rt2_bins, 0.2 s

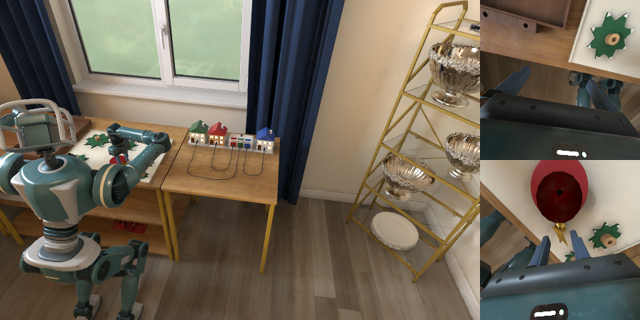R 439 -30 75, 0 -1 -100, 92 -40 0, 40. L 379 412 152, 0 0 -100, 0 -100 0, 110. Base. Camera -747 -815 1147, 77 8 -63, 14 -99 4

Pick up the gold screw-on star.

0 128 128 115 128 128 128 163 128 128 128 128 128 128 0 128 128 128
